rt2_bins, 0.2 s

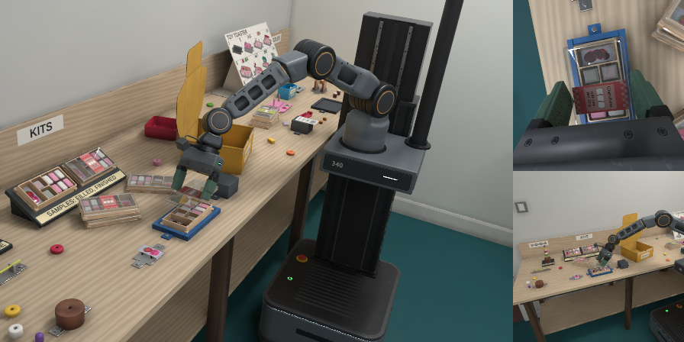R 666 -317 85, 58 -3 -82, -5 -100 0, 75. Base. Camera 1757 235 747, -85 -30 -43, -38 92 11

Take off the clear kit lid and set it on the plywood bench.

0 100 131 132 128 128 128 58 128 128 128
